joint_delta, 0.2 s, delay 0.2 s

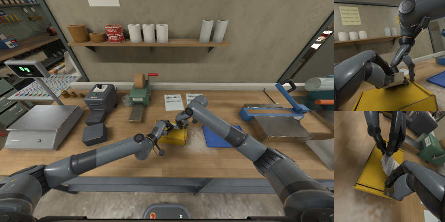R joints 35 37 -42 96 58 -75 -20, 558 -106 944, -9 -22 -97, 38 90 -23, 6, tips 17 35 123, 24 58 125, 6 59 125, -14 58 121. L joints 25 49 -58 117 140 32 -66, 521 -25 993, 48 -62 -62, -75 8 -66, 0, tips 17 -39 123, 24 -50 125, 6 -51 125, -12 -46 119. Torso joints 779. Base. Head 0 46. Camera 128 0 1536, 70 0 -72, 0 -100 0

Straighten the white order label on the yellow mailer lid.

R530503516508524460515505t500500500i501505501m500501501r500500500 L437461517490365503539500t503482492i499511495m500507496r500500501 B500500500
